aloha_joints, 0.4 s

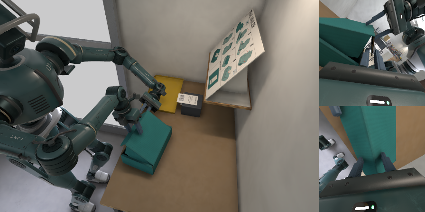R joints 94 10 -97 96 -104 85 8, 461 19 945, 29 -6 -96, 94 -19 29, 52. L joints 61 47 -87 70 -9 78 -82, 458 140 917, -21 -98 -2, -82 17 54, 15. Torso joints 384. Base. Camera 677 -464 1637, -15 68 -72, 98 21 0
[1.058, 0.817, -1.518, 1.216, -0.157, 1.357, -1.422, 0.13, 1.642, 0.181, -1.696, 1.679, -1.808, 1.491, 0.146, 0.47, 0.384, 0.000, 0.000, 0.000]

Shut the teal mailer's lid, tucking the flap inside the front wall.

[1.076, 0.842, -1.542, 1.164, -0.138, 1.433, -1.439, 0.13, 1.639, 0.182, -1.698, 1.678, -1.812, 1.488, 0.146, 0.47, 0.385, 0.000, 0.000, 0.000]
